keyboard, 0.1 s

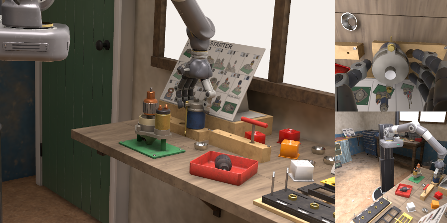R 128 458 2031, 0 100 0, -64 0 77, 87, tips 0 -56 176, 30 54 178, 0 54 178, -30 54 178. Base. Camera 1382, 1 23 97, 100 -5 0

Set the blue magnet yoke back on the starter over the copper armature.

> f7 s1 x13 thumb 0 9 0 index 0 -5 0 middle 0 -5 0 ring 0 -5 0
